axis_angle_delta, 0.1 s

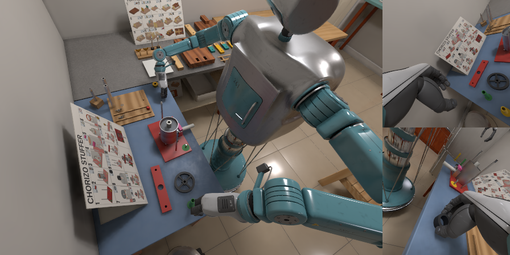R 331 -383 22, 0 0 -100, 27 96 0, 31, tips 15 22 125, 21 68 126, 4 68 126. L 449 330 301, 0 0 -100, -90 43 0, 35, tips 15 -22 124, 21 -72 125, 4 -72 125. Base. Camera 583 363 840, -31 -46 -83, -90 42 10

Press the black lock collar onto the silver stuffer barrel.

right position: 0.0 0.0 0.0; gripper: 1.5; thumb: 0.2 2.0 -0.6; index: -0.1 -1.2 -0.4; middle: 0.0 -0.5 -0.3
left position: 0.0 0.0 0.0; gripper: 3.5; thumb: 0.0 0.0 0.0; middle: 0.0 0.1 0.0
base: 0.0 0.0 0.0
